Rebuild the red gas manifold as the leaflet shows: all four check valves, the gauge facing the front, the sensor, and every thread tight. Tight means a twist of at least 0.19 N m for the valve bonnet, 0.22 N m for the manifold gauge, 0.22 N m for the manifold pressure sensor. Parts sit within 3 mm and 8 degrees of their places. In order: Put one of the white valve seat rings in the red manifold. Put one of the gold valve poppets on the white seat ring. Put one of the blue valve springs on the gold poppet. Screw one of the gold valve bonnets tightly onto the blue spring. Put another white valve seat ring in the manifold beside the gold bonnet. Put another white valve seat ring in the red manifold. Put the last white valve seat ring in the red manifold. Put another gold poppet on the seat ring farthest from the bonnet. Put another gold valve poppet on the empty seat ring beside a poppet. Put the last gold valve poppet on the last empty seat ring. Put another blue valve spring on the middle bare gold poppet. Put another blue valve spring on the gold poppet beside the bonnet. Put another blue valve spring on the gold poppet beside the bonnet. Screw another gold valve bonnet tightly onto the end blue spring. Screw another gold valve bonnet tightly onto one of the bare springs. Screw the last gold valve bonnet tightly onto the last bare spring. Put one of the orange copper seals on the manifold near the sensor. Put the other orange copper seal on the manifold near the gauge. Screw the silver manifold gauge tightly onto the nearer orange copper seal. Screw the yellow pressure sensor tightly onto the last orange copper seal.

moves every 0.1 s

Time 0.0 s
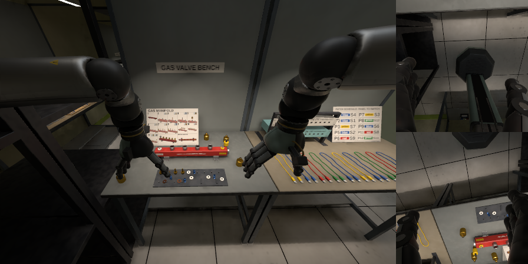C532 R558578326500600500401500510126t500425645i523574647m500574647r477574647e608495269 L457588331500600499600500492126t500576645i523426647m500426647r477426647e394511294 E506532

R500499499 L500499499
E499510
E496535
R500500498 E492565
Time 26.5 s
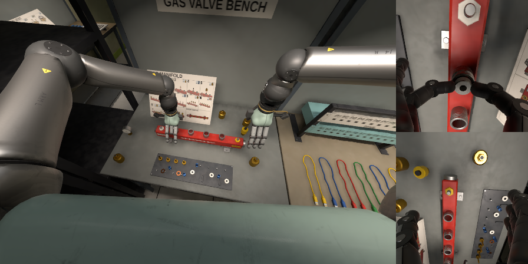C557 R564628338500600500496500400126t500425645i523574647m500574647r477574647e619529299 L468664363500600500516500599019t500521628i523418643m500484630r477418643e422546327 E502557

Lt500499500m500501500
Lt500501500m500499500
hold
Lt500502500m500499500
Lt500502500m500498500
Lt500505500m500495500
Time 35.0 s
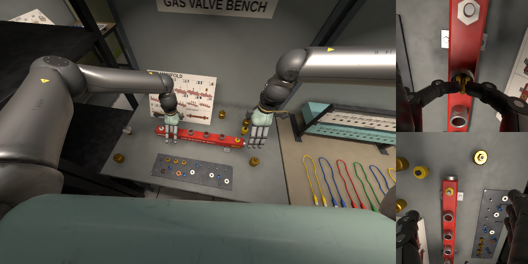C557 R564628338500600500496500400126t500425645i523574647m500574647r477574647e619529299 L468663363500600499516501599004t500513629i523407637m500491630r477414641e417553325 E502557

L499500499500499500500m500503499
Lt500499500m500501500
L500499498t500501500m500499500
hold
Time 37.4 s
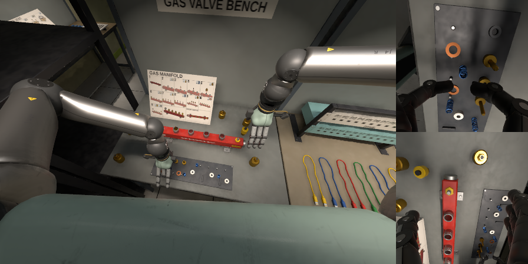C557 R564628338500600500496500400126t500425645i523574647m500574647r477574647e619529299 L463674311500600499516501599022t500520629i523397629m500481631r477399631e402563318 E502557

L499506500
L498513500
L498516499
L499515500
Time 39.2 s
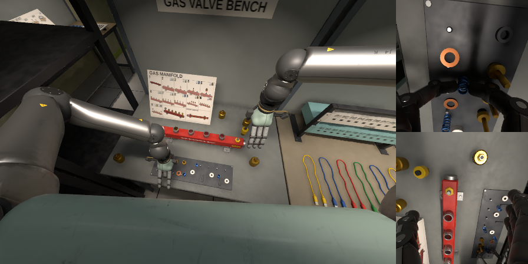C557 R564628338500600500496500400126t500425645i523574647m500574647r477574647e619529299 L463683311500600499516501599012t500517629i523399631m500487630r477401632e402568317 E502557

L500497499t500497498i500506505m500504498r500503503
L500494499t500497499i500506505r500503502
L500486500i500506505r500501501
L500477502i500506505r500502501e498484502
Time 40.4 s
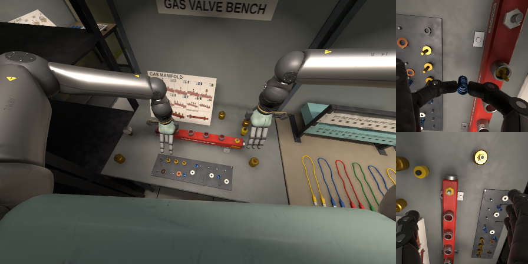C557 R564630338500600500496500400126t500425645i523574647m500574647r477574647e619530299 L466656348500600499516501599010t500516628i523411640m500488630r477412640e406549321 E502557

L504492549
L504494541
L502497526
L500499510
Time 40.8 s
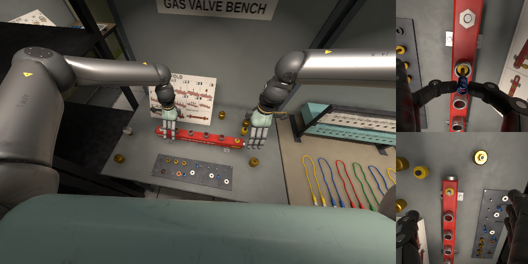C557 R564630338500600500496500400126t500425645i523574647m500574647r477574647e619530299 L467654363500600499516501599010t500516628i523411640m500488630r477412640e414548324 E502557

hold
hold
hold
hold
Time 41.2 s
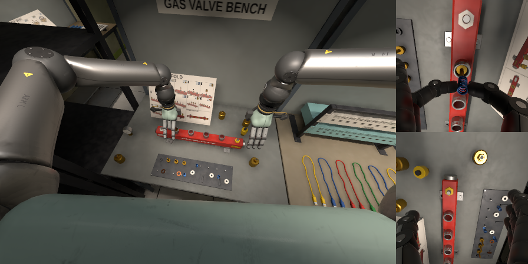C557 R564629338500600500496500400126t500425645i523574647m500574647r477574647e619530299 L467654363501600499516501599010t500516628i523411640m500488630r477412640e415548324 E502557

L503503498
L505507497
L503509497
L500510498
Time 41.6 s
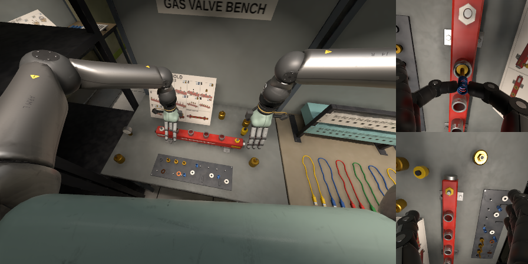C557 R564630338500600500496500400126t500425645i523574647m500574647r477574647e619530299 L468657363500600499516501599010t500516628i523411640m500488630r477412640e416550325 E502557

L499510498
L499511498
L500511499
L500510500
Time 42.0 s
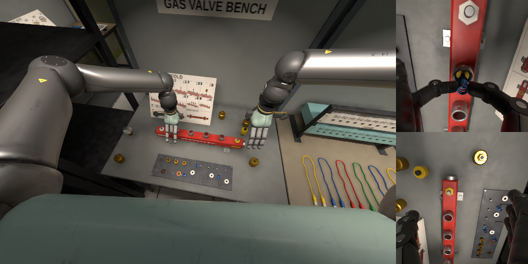C557 R564630338500600500496500400126t500425645i523574647m500574647r477574647e619530299 L468662363500600499516501599010t500516628i523411640m500488630r477412640e417553325 E502557

L499507500
L499504500
hold
hold
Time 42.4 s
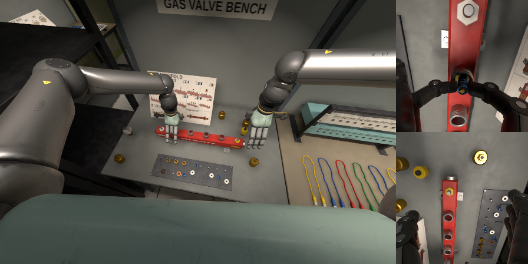C557 R564630338500600500496500400126t500425645i523574647m500574647r477574647e619530299 L468664363500600499516501599010t500516628i523411640m500488630r477412640e417554325 E502557

hold
R506500508500496500500 Lt500499499i500497498m500502499
R514501520500491500500 L500499499500499500500t500499500i500499500m500501500
R521506531500487500500 L500499499t500501500m500499500
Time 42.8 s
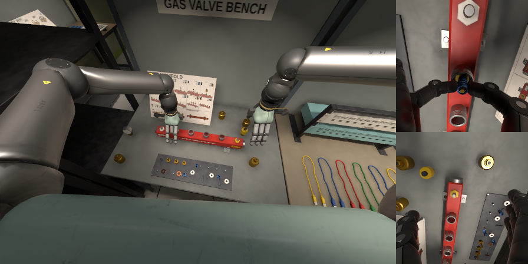C557 R568630344500600500506500400126t500425645i523574647m500574647r477574647e619530299 L468664363500600499516501599011t500516629i523411640m500487631r477412640e418554325 E502557

R526511538500484500500 L500499499500500500500
R527518539500482500500 Lt500502500i500501500m500499500
R525524538501482500500 Lt500502500i500500501m500499500
R519526528501485500500e486511514 L499497499t500505500m500496500
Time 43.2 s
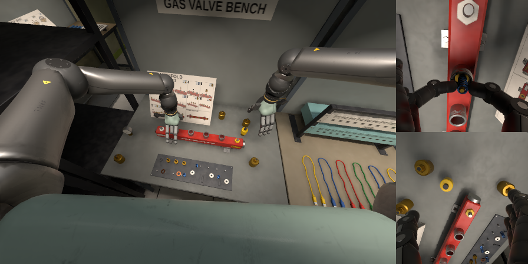C557 R580639361500600499531499405126t500425645i523574647m500574647r477574647e615534303 L468664363500600499516501599015t500518629i523411640m500486631r477412640e417554325 E502557

R513522519501488500500e488513512 L499493498t500504500i500497498m500495500r500497498
R506512508e494512507 L499486498t500502500i500493495r500491495
R501503501 L498479499i500494496r500489492
L491469507500498500500i500490492r500491493
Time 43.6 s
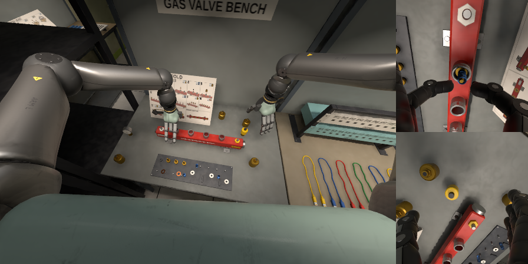C557 R582644365500600500539500408126t500425645i523574647m500574647r477574647e613538306 L467657363500600499515500599022t500521628i523406637m500481631r477403634e416551325 E502557

L483463518500496500500i500492493
L471468532500494500500r500498498
L462478542500493500500i500495496
L463488540500494500500r500497497
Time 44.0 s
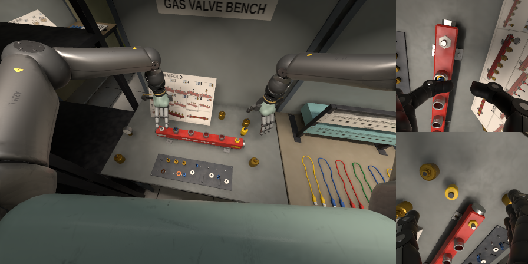C557 R582644365500600500538500408126t500425645i523574647m500574647r477574647e613538306 L454645379501600499506501600022t500521629i523398630m500481631r477405636e414545324 E502557

R499499499500499500500 L472494531500496500500
L484497517r500495496
L495498504501499501500
hold
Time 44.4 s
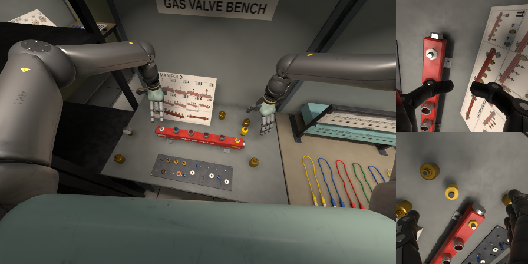C557 R582644364500600500539500408126t500425645i523574647m500574647r477574647e613538306 L448644385500600499503501600022t500521629i523397629m500481631r477403634e416545324 E502557

R500499498 Lr500496497
Lr500496496
Lr500496496
hold
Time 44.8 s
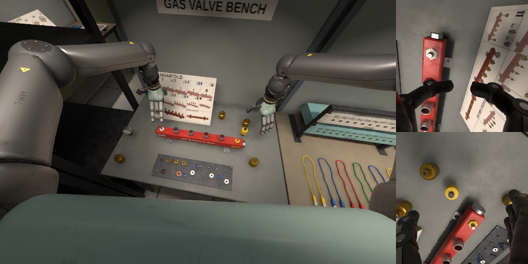C557 R582644365500600500539500408126t500425645i523574647m500574647r477574647e613538306 L448644385500600500503500600022t500521629i523397629m500481631r477399630e416545324 E502557

L500500498
hold
L499500498
hold
hold
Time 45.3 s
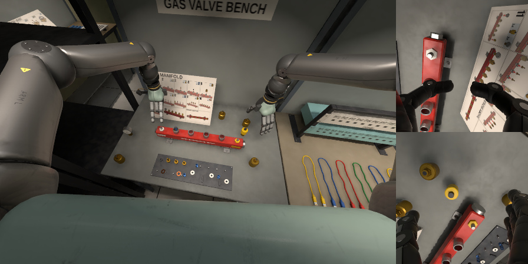C557 R582644365500600500539500408126t500425645i523574647m500574647r477574647e613538306 L448645385500600500503500600022t500521629i523397629m500481631r477398629e416545324 E502557

B500501505
B501504519
B502509536
L496500499 B503512549
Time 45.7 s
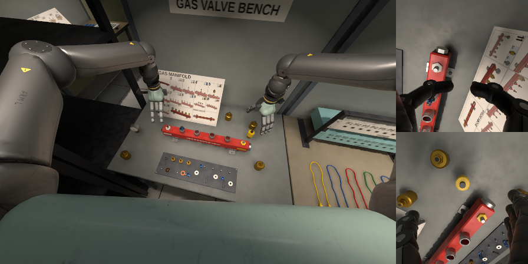C557 R581645365499600500539500408126t500425645i523574647m500574647r477574647e614538304 L447644385500600500503500600022t500521629i523397629m500481631r477398629e417545326 E502557

B503513554
B502512551
B502510539
B501505522
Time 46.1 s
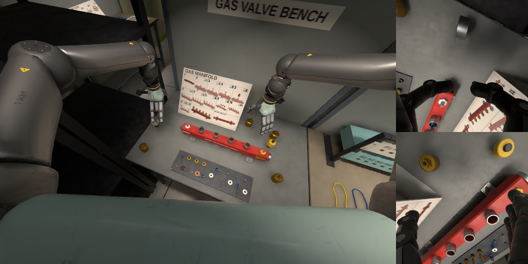C557 R583644364500600500539500408126t500425645i523574647m500574647r477574647e616538304 L449645385501600499503500600022t500521629i523397629m500481631r477398629e419545324 E503557

hold
hold
hold
hold
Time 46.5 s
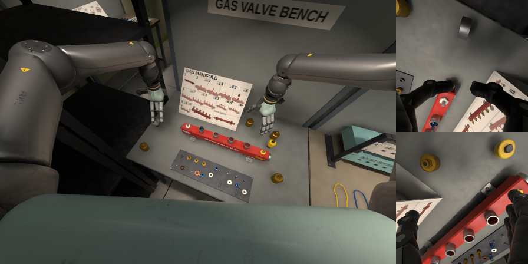C557 R582644365499600500539500408126t500425645i523574647m500574647r477574647e612538306 L448644385500600500503500600022t500521629i523397629m500481631r477398629e415545325 E502557

hold
hold
hold
hold
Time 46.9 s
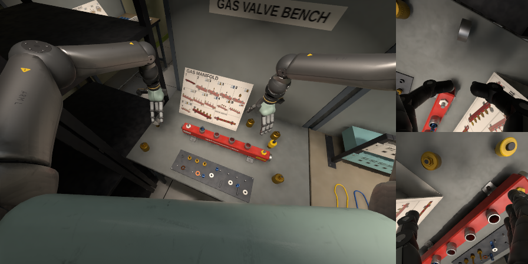C557 R582644364500600500539500408126t500425645i523574647m500574647r477574647e614538306 L448645385500600500503500600022t500521629i523397629m500481631r477398629e416545324 E502557

hold
R501499500
R502499505t500504500i500496500m500496500r500496500
R504500512t500507500i500493500m500493500r500493500
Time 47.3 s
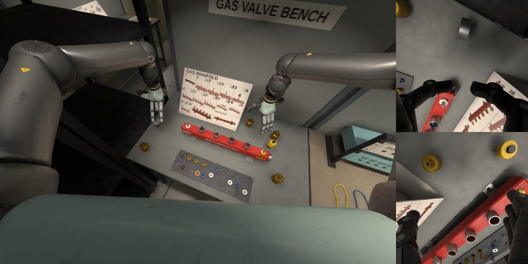C557 R583644367500600500539500408126t500427645i523571647m500571647r477571647e613538306 L448645385500600500503500600022t500521629i523397629m500481631r477398629e416545325 E502557

R506500519t500510500i500491500m500491500r500491500
R508500524t500510500i500490500m500490500r500490500
R511501528t500509500i500490500m500490500r500490500
R512503532t500507499i500489499m500489499r500489499
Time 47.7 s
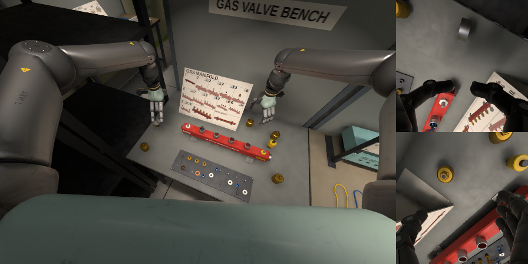C557 R588645378500600500539500408102t500438646i523558647m500558647r477558647e606540311 L448645385500600500503500600022t500521629i523397629m500481631r477398629e416545324 E502557

R511509533500501500500t500506499i500489499m500489499r500489499e465524522
R510514531t500506500i500489500m500489500r500489500e458531522
R507523523t500507499i500490500m500490500r500490500e456539518
R503529515t500508499i500489500m500489500r500489500
